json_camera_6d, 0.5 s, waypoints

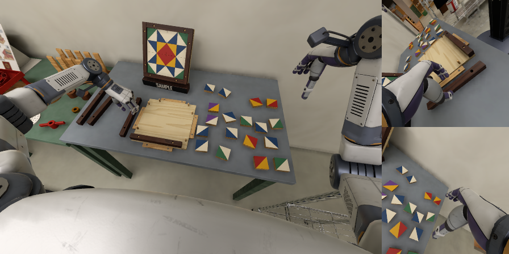R 351 -143 475, 0 54 84, 19 -82 53, 96, tips 15 -12 123, 21 106 124, 4 106 125, -13 107 122, -28 104 102. L -303 -82 728, 0 55 84, -96 -24 16, 38, tips 15 -21 124, 24 -74 125, 7 -73 125, -10 -40 66, -21 -39 59. Base. Head 11 57. Camera 1426, 0 -54 -84
{"right": {"position": [0.351, -0.143, 0.475], "rotation": [-0.982, -0.158, 0.102, 0.188, -0.825, 0.534], "gripper": 0.096, "thumb": [0.015, -0.012, 0.123], "index": [0.021, 0.106, 0.124], "middle": [0.004, 0.106, 0.125], "ring": [-0.013, 0.107, 0.122], "little": [-0.028, 0.104, 0.102]}, "left": {"position": [-0.303, -0.082, 0.728], "rotation": [-0.294, 0.800, -0.522, -0.956, -0.244, 0.164], "gripper": 0.038, "thumb": [0.015, -0.021, 0.124], "index": [0.024, -0.074, 0.125], "middle": [0.007, -0.073, 0.125], "ring": [-0.010, -0.040, 0.066], "little": [-0.021, -0.039, 0.059]}, "base": [0.000, 0.000, 0.000], "head": [0.189, 0.997]}

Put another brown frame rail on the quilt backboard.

{"right": {"position": [0.351, -0.143, 0.475], "rotation": [-0.982, -0.158, 0.102, 0.188, -0.825, 0.534], "gripper": 0.096, "thumb": [0.015, -0.012, 0.123], "index": [0.021, 0.106, 0.124], "middle": [0.004, 0.106, 0.125], "ring": [-0.013, 0.107, 0.122], "little": [-0.028, 0.104, 0.102]}, "left": {"position": [-0.305, -0.080, 0.734], "rotation": [-0.157, 0.828, -0.538, -0.988, -0.131, 0.087], "gripper": 0.038, "thumb": [0.015, -0.020, 0.124], "index": [0.024, -0.074, 0.125], "middle": [0.007, -0.073, 0.125], "ring": [-0.010, -0.040, 0.066], "little": [-0.021, -0.039, 0.058]}, "base": [0.000, 0.000, 0.000], "head": [0.189, 0.997]}
